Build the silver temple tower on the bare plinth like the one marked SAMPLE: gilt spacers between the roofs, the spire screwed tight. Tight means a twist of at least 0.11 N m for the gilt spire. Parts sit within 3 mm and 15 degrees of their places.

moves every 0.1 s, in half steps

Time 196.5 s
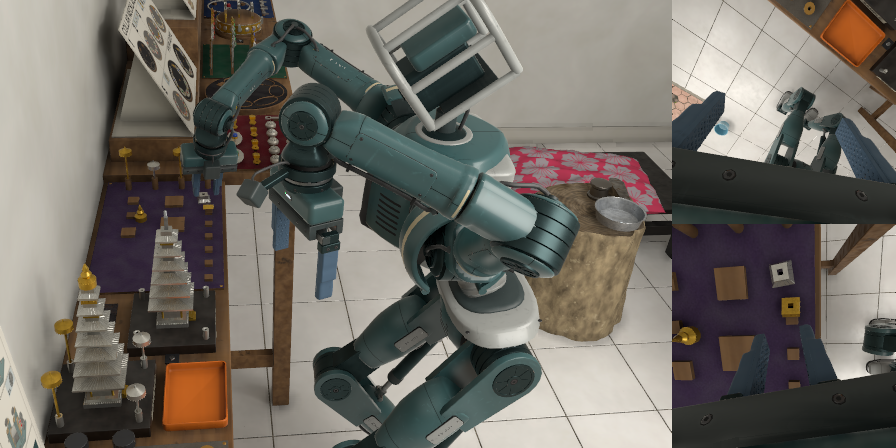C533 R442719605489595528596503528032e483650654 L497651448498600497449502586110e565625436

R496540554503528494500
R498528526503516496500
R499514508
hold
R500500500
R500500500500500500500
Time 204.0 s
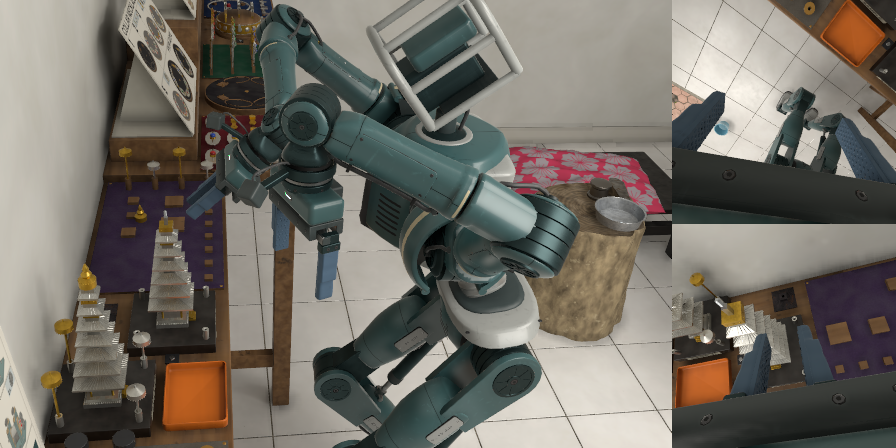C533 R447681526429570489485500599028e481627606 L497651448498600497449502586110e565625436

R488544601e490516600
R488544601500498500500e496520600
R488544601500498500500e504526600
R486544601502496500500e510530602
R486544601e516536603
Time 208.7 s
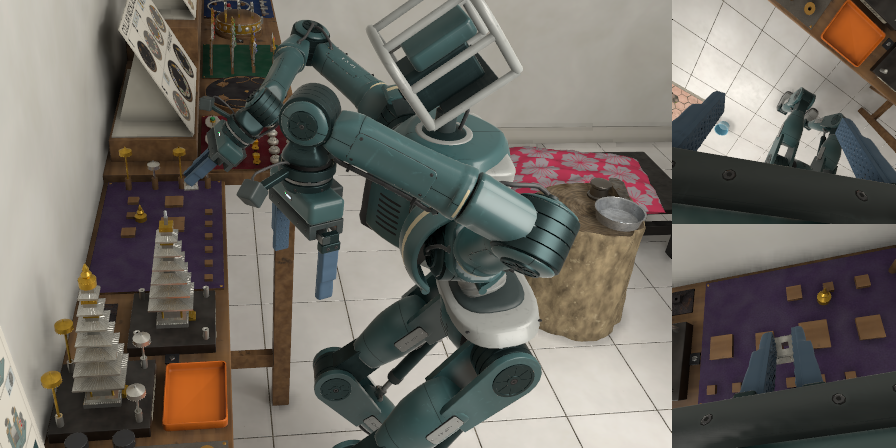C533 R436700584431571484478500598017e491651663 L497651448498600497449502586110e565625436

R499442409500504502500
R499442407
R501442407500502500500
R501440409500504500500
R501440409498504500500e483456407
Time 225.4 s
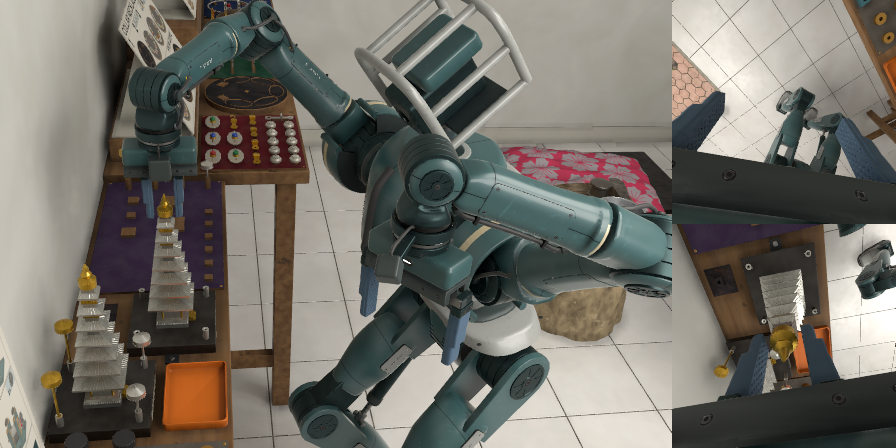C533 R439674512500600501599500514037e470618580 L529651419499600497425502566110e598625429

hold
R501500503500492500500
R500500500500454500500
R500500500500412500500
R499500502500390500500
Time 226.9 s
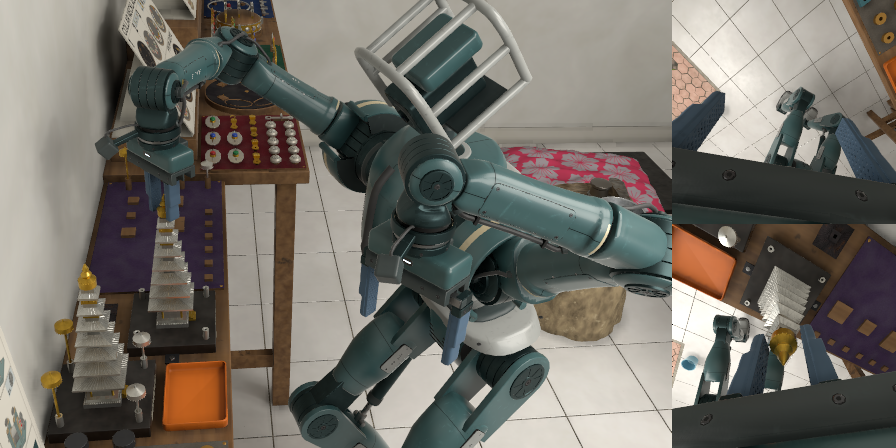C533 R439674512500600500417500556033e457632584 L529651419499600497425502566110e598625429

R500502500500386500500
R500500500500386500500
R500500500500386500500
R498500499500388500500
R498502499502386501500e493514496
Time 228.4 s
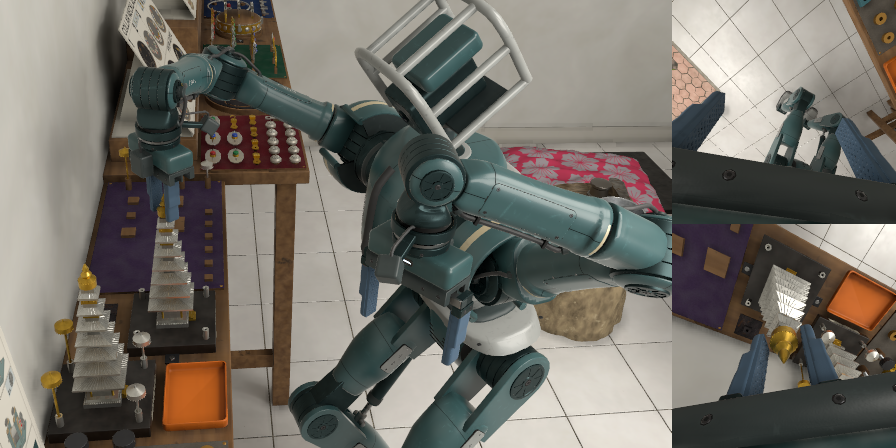C533 R439674512500600500574500433033e453640583 L529651419499600497425502566110e598625429

hold
R500500500500500500467
hold
hold
hold
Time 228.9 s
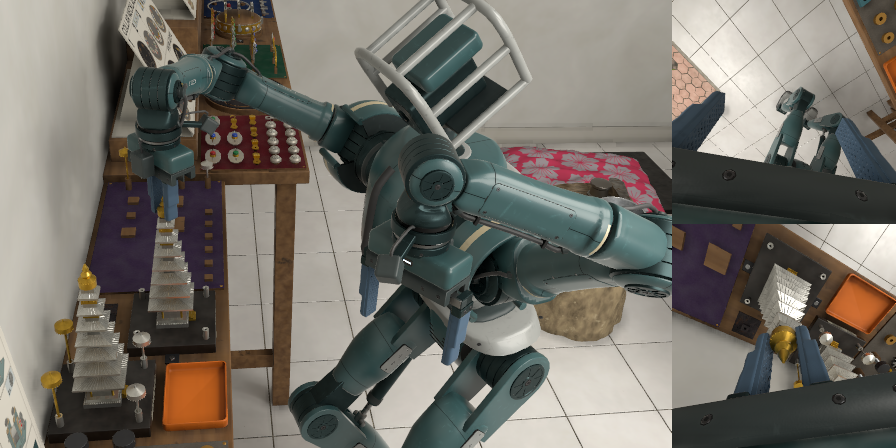C533 R439674512500600500575500434024e453640583 L529651419499600497425502566110e598625429

hold
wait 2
R500500500500546500500
R500500500500592500500
R500500500500612500500e510480503
R500500500498614499500
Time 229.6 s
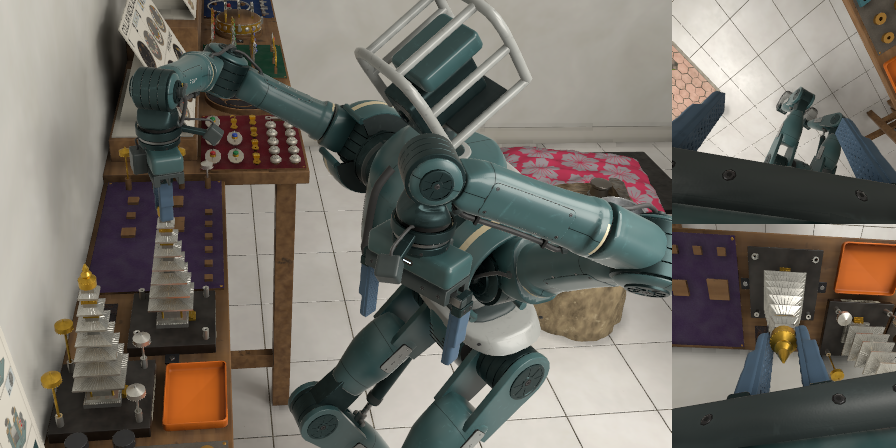C533 R439674512500600500531500405024e454638583 L529650419499600497425502566110e598625429

R500500500498614499500
R501500498498612499500e513480502
R501500498498612499500
R499500497498612499500
R499500497497612501500
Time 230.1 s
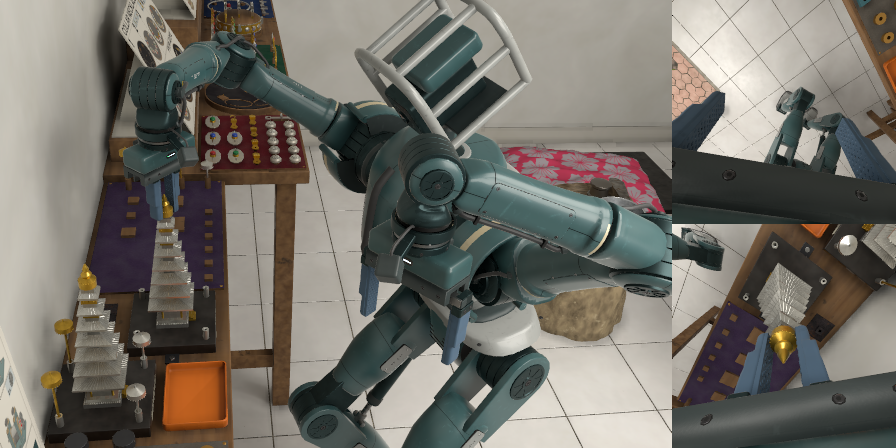C533 R439674512500600501442501418024e457633584 L529650419499600497425502566110e598625429

R500500496497614501500e513476500
R500500496497614501500
R500500496497614501500
R498500495499612502500
R498500495499612502500e520476496
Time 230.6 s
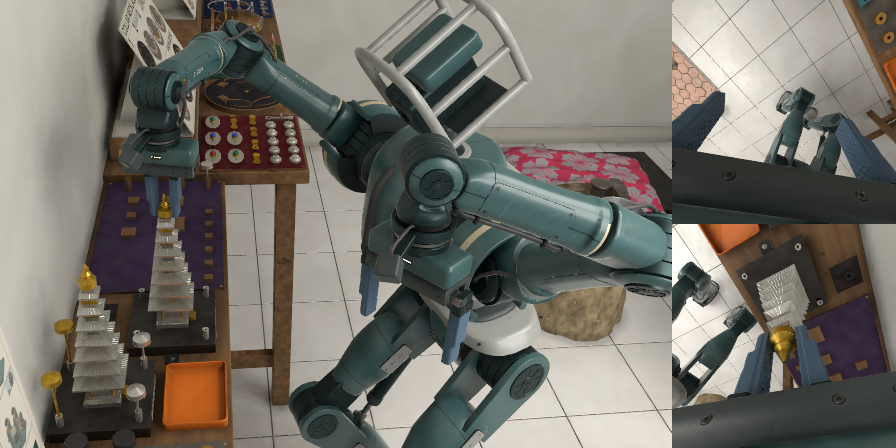C533 R439675512501600501400500509024e460628584 L529650419499600497425502566110e598625429

R498500495497614501500
R498500495499614502500
R498500495499612502500
R498500495499612502500e523474494
R497500496499612502500
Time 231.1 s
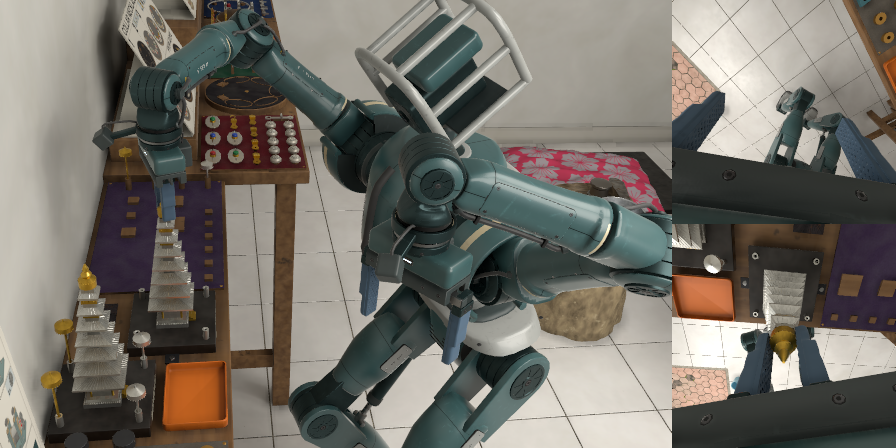C533 R440675512501600501466500594024e465622583 L529650419499600497425502566110e598625429

R497500496499614502500
R497500496499614502500e512488495
R497500496499612502500e504496497
R497500496499612502500e504496497
R497500496499614502500e501498498
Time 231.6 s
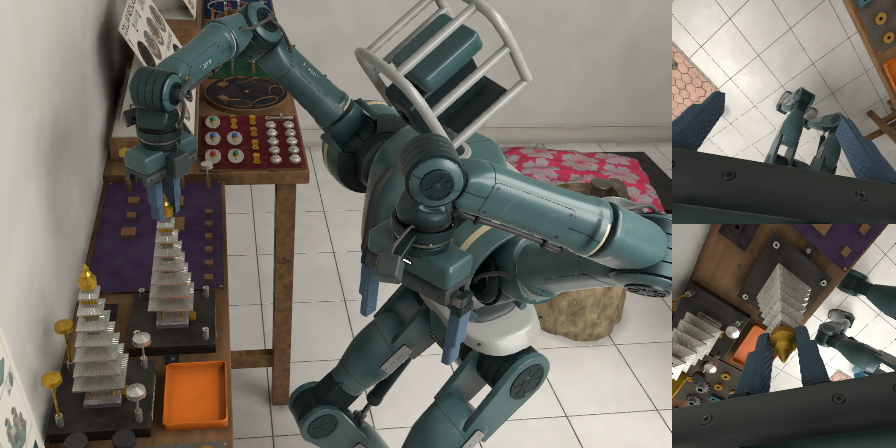C533 R439675512501600500555500583024e468619582 L529650419499600497425502566110e598625429

R499500497499614502500
R499500497500606500514
R499500497500566500509
R500500500499524502500
hold
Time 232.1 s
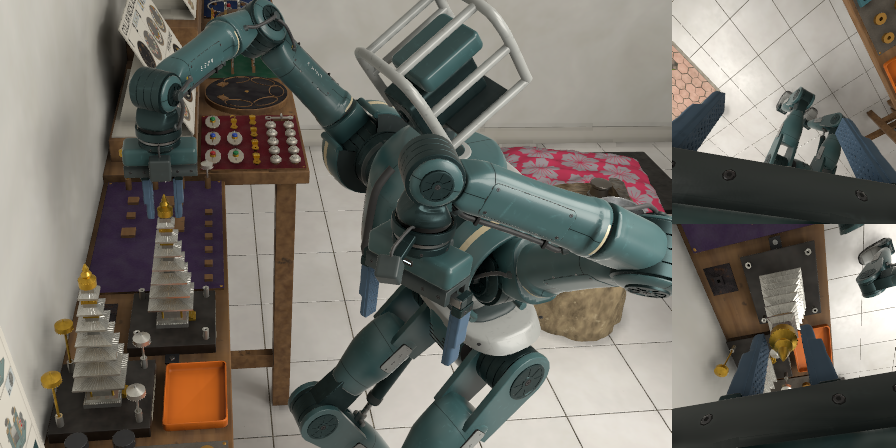C533 R439675512500600500599500516033e471617580 L529651419499600497425502566110e598625429

R499500502500492500500
R500500500500454500500
R500500500500412500500
R500500500502390501500
R497500501502386501500
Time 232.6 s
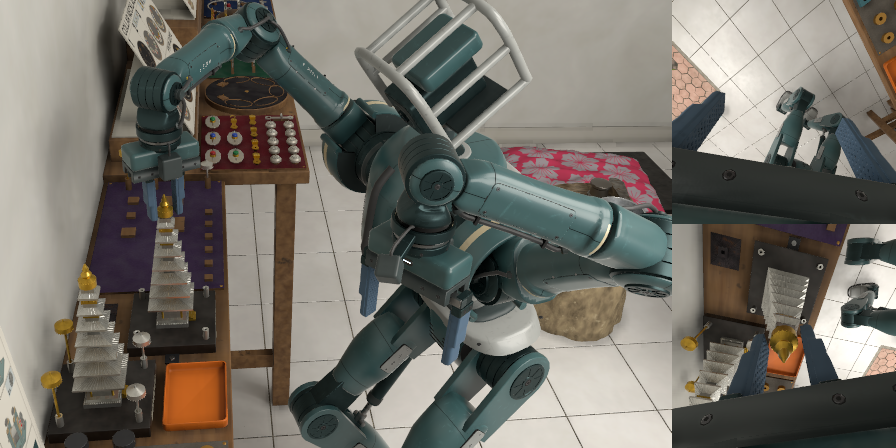C533 R439675512500600500577500564033e467620582 L529650419499600497425502566110e598625429

R499500502500386500500
R499500502500386500500
R500500500500386500500
R500500500502386501500e486520502
R500500500502388501500
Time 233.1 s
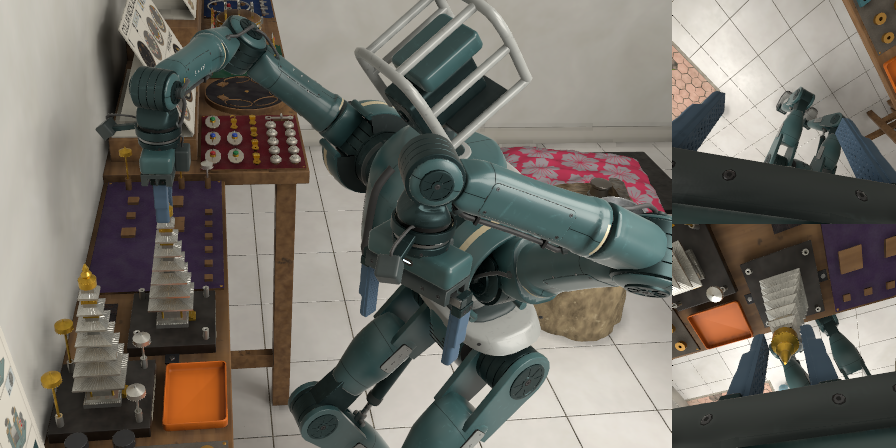C533 R439674512500600500493500600033e461627584 L529651419499600497425502566110e598625429

R500500500500386500500
R497500501500386500500
R497500501500386500500e487518500
R500500500500386500500
R501498498500386500500
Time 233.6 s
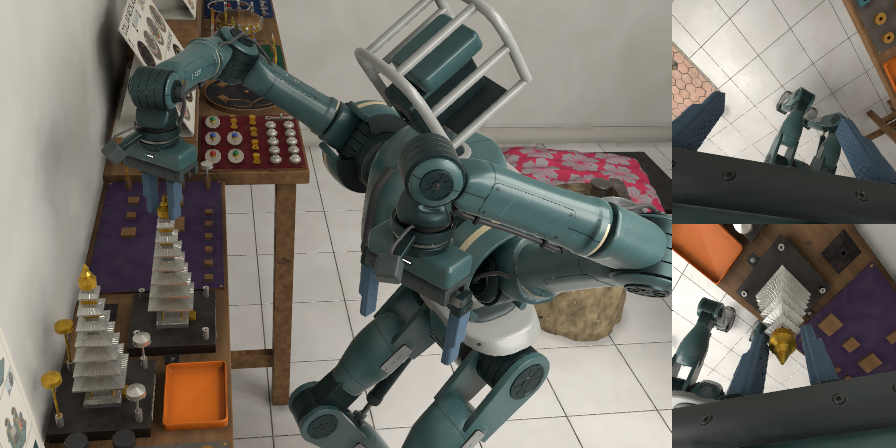C533 R439674512500600500406500534033e457632584 L529650419499600497425502566110e598625429

R500500500502386501500
R500500500502388501500
R500500500500386500500e492514498
R500500500500386500500
R500500500500386500500
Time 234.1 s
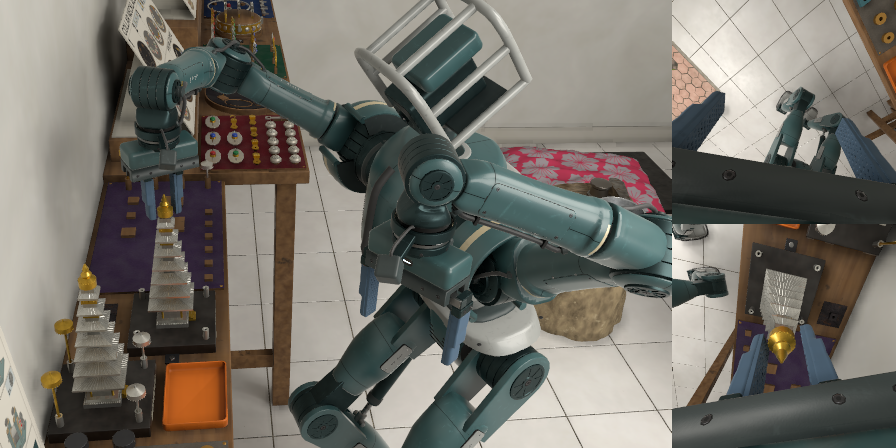C533 R439674512500600500423500436033e455637584 L529651419499600497425502566110e598625429

R500500500502386501500
R498500499502386501500e495508496
R500500500502386501500e503494499
R501498498500386500500
R502500501501386498500e501498498
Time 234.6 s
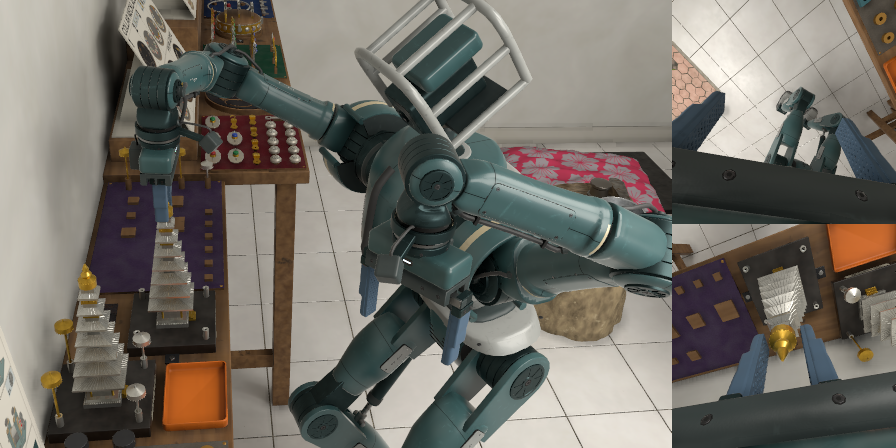C533 R439674512499600500517500401033e453639583 L529651419499600497425502566110e598625429

R500502500501386498500e502496501
R500498500500394500500
R500498500500432500500
hold
hold
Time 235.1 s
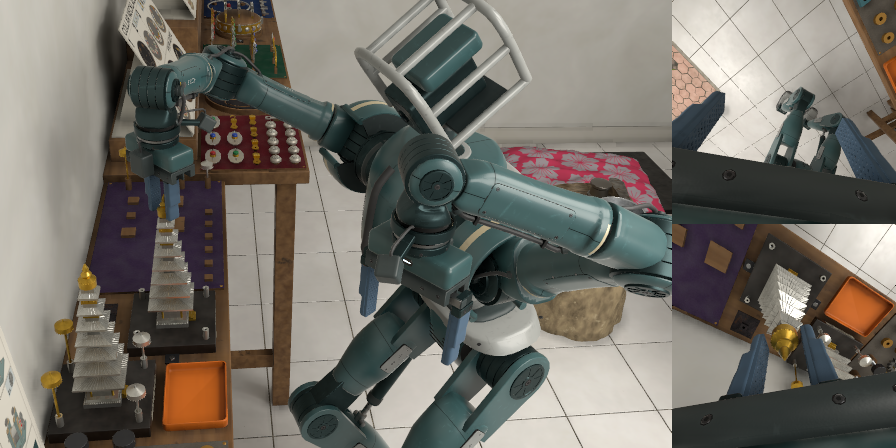C533 R439674512501600500578500437033e453640583 L529651419499600497425502566110e598625429

R500500500499500502467
hold
R500500500
hold
hold
hold
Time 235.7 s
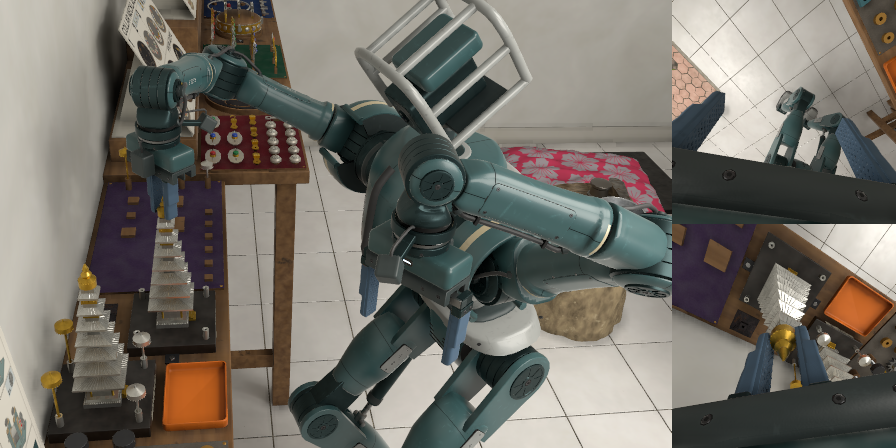C533 R439674512500600500578500437023e453640583 L529651419499600497425502566110e598625429

R500500500500546500500
R500500500500594500500e509482500
R500500500500612500500
R500500500500614500500
R500500500498614499500
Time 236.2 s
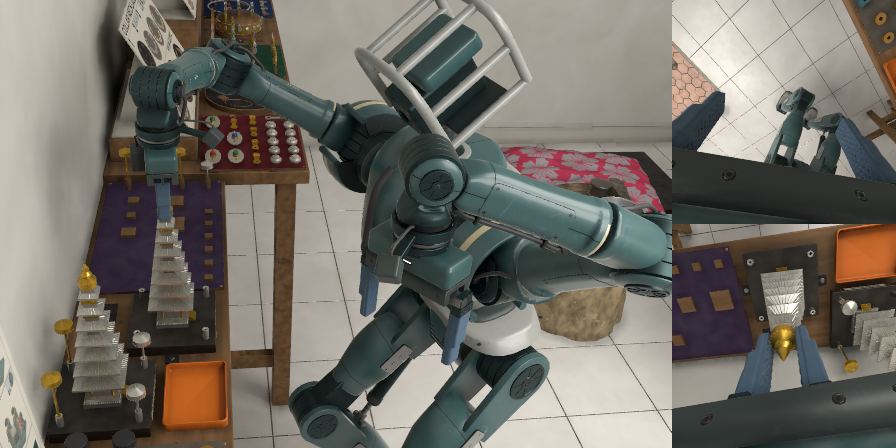C533 R439674512500600500514500401023e455636584 L529651419499600497425502566110e598625429

R501500498498614499500e513478502
R501500498498614499500
R502500496498614499500
R500500496498612499500
R500500496497614501500e515478501
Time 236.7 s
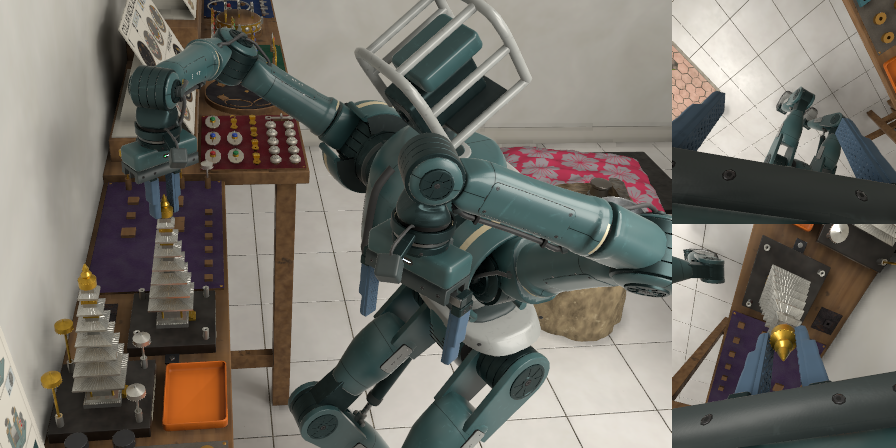C533 R439674512500600501422501438023e458632584 L529650419499600497425502566110e598625429

R500500496497614501500
R500500496497614501500
R498500495497614501500e517476497
R498500495499614502500
R498500495499614502500
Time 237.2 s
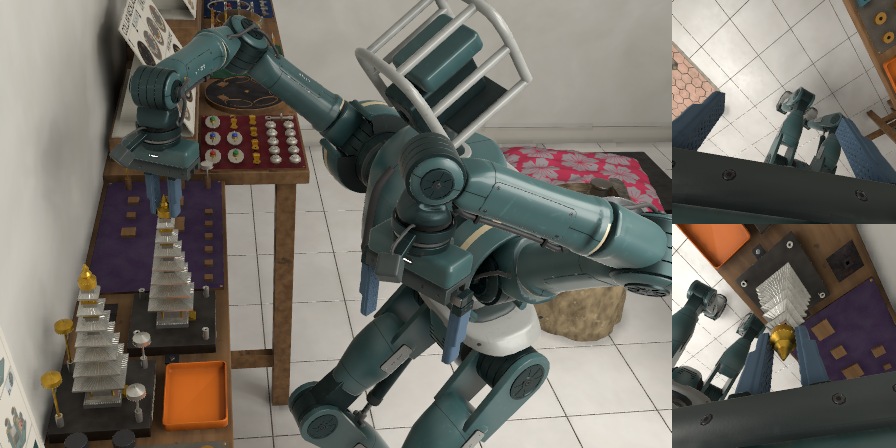C533 R439674513500600501407500537023e462626584 L529650419499600497425502566110e598625429

R498500495499614502500
R498500495499614502500e521474493
R496500494499614502500
R496500494499612502500
R495500496499614502500e514486494
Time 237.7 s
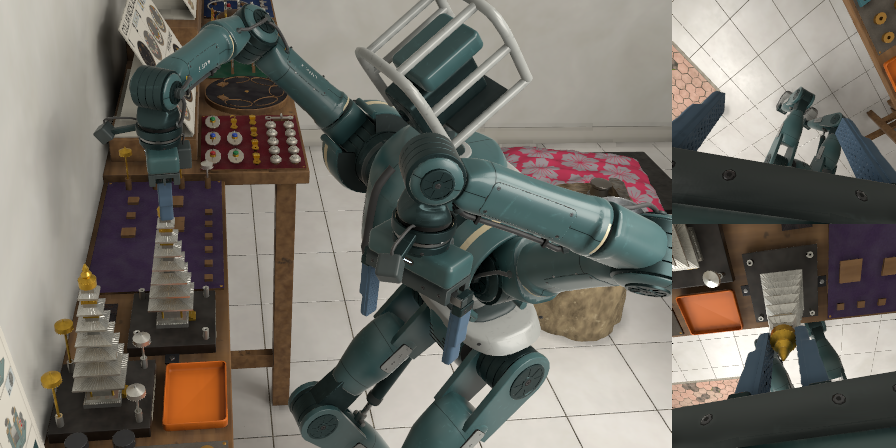C533 R440674512501600501485499599023e467620582 L529650419499600497425502566110e598625429

R497500496499614502500
R497500496499614502500e504496500
R497500496499614502500e495506502
R496500498499614502500e497504501
R496500498499614502500e500500500
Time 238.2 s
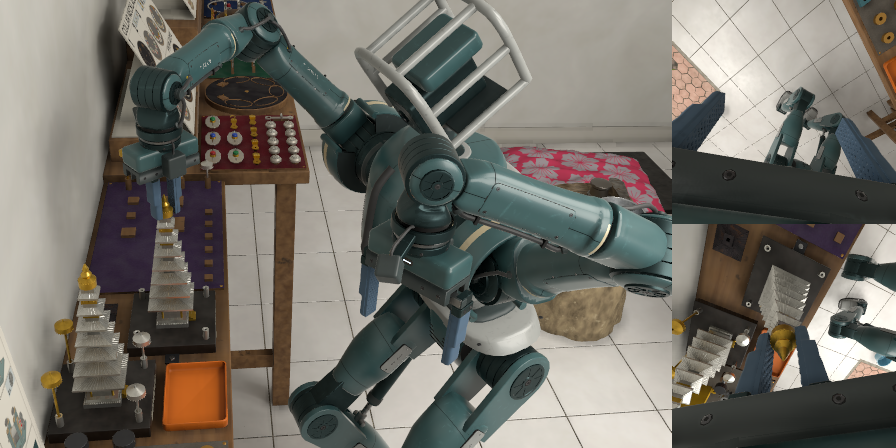C533 R439674512500600500571499570023e468619582 L529651419499600497425502566110e598625429

R498500499499606502514
R498500499500568500510
R501500498500526500500
hold
R500502500500492500500
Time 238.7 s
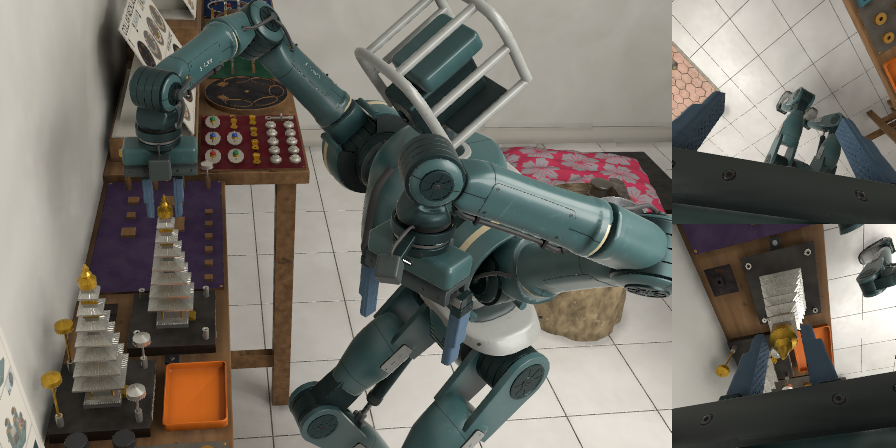C533 R439674512500600500599500516033e469618581 L529651419499600497425502566110e598625429

R499500502500452500500
R499500502500410500500
R499500502500390500500
R500502500500388500500
R500500500500388500500
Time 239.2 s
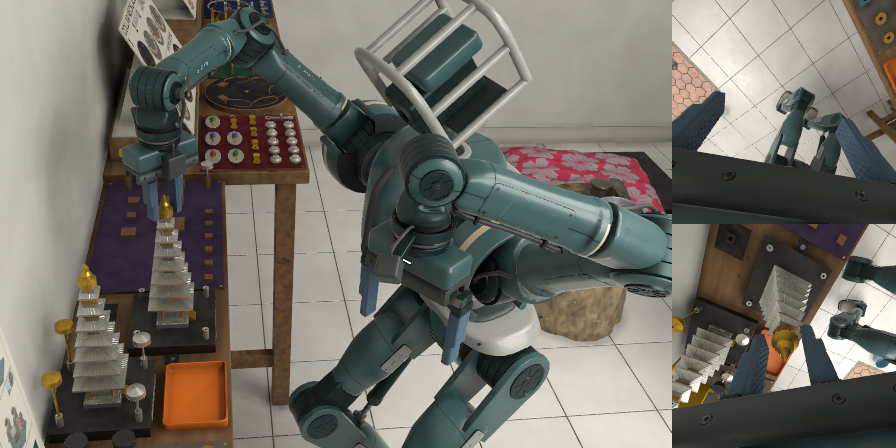C533 R439674512500600500562500579033e464623583 L529651419499600497425502566110e598625429

R500500500500386500500e484520505
R499500502500386500500
R499500502500386500500
R499500502502386501500
R498500499501386503500
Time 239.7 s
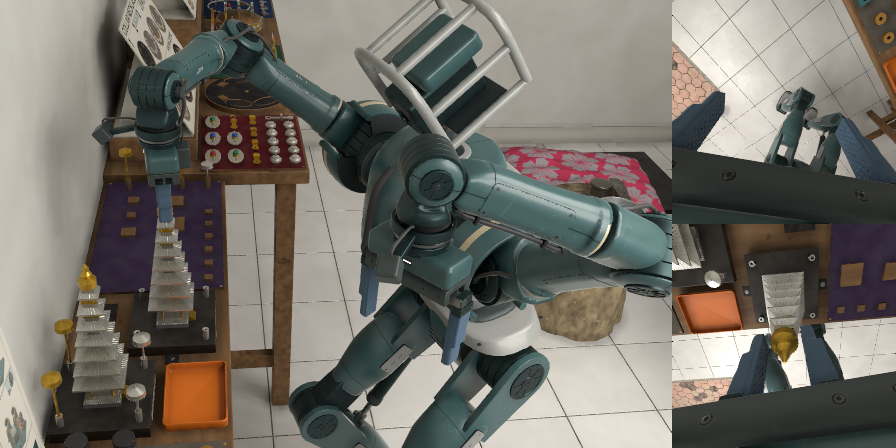C533 R439674512500600500463500593033e460629584 L529650419499600497425502566110e598625429

R498500499500386500500e488518501
R499500502500386500500
R500500500500388500500
R500500500500388500500
R500500500502386501500
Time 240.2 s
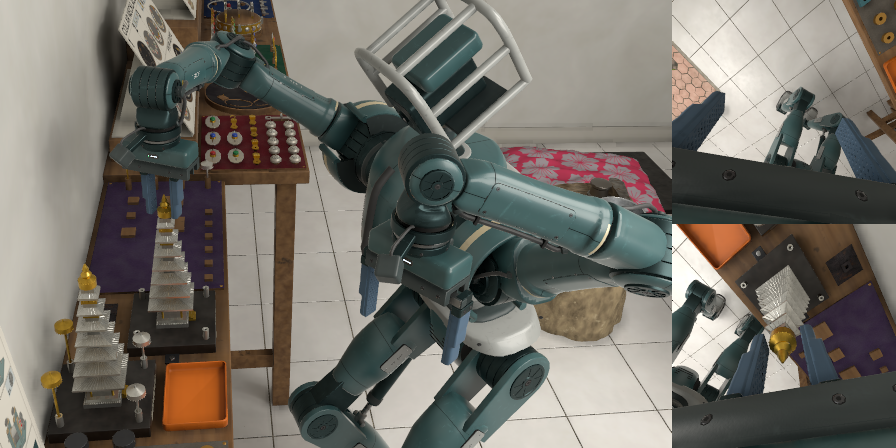C533 R439674512500600500401500515033e456634584 L529651419499600497425502566110e598625429

R500500500502386501500e493514496
R500500500500386500500
R498500499500386500500
R498500499502386501500
R501500498502386501500e495508496
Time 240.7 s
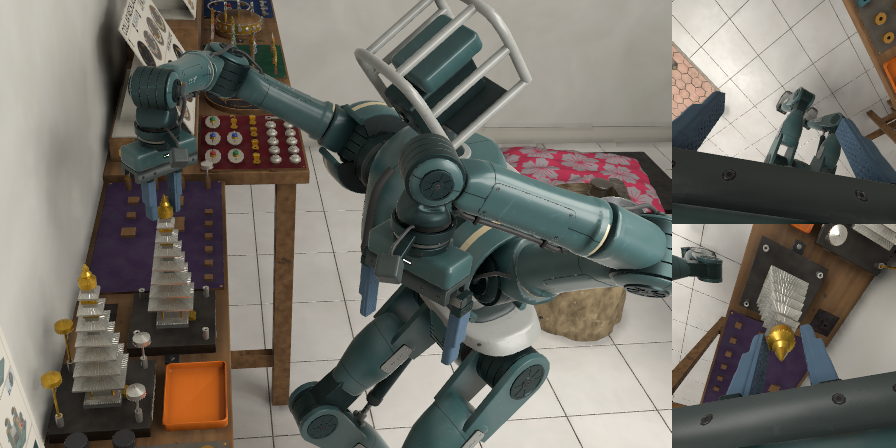C533 R439674512500600500430500428033e454639583 L529650419499600497425502566110e598625429

R503500499501386498500e502494501
R500500500501386498500
R500500500500386500500e498504499
R500500500500386500500e502498501
R500498500502386501500
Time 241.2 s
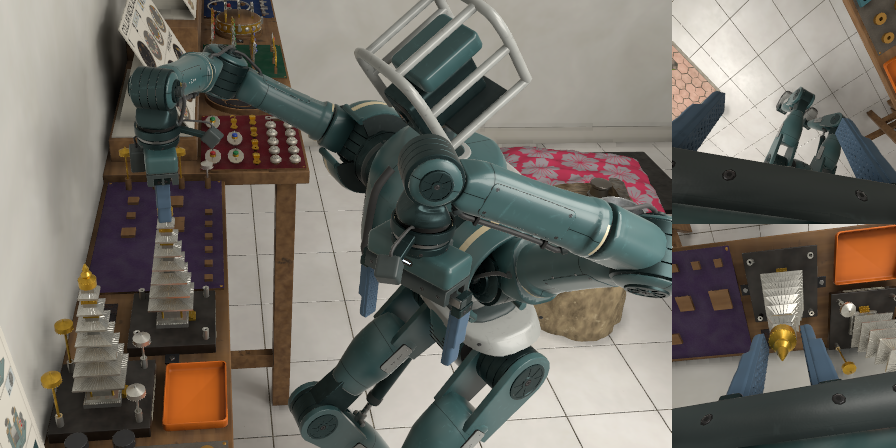C533 R439674512500600500527500404033e454639583 L529651419499600497425502566110e598625429

R500500500502394501500
R500502500500434500500
R500500500500474500500
hold
R500500500500500500467
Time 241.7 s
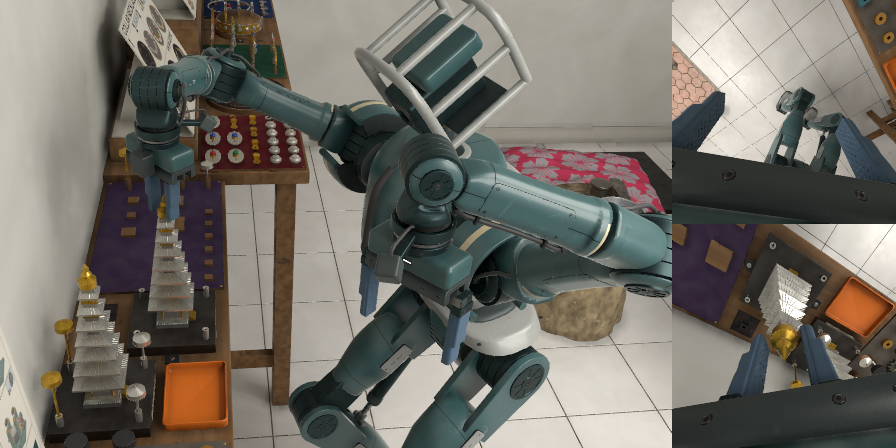C533 R439674512500600500578500437033e453641582 L529650419499600497425502566110e598625429

hold
hold
hold
hold
hold
R500500500500548500500e507486504
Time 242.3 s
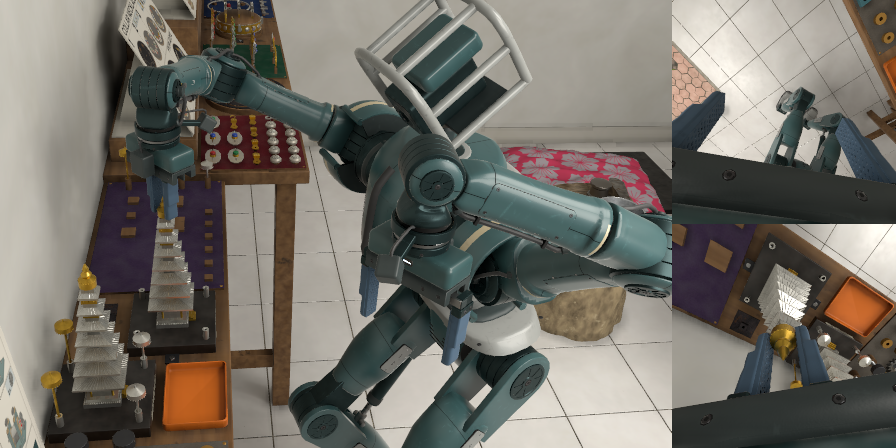C533 R439674512500600500578500437024e453641583 L529651419499600497425502566110e598625429

R500500500500594500500
R500500500500612500500
R500500500500612500500
R500500500500614500500e510480503
R501500498497614501500
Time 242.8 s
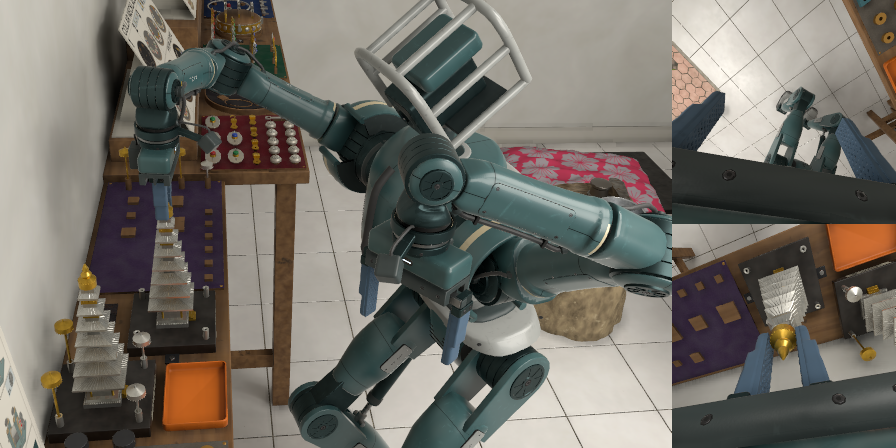C533 R439674512500600501493501400024e455636583 L529650419499600497425502566110e598625429

R501500498497614501500
R500500496498614499500e513480502
R500500496498614499500
R500500496497614501500
R500500496499614502500
